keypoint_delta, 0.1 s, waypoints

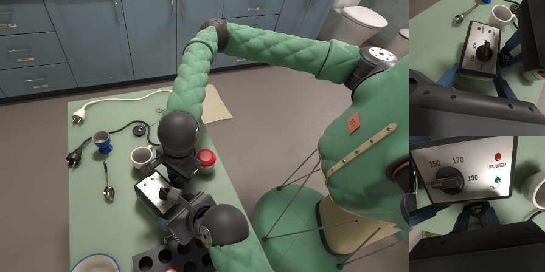R -21 601 328, 0 100 -1, -79 1 61, 33. L -26 589 238, -48 74 46, 69 0 72, 76. Camera 1440, 7 77 63, 100 -9 0

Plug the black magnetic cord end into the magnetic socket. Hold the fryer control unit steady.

R503500498490500501511501496 L501500500492499493506499507
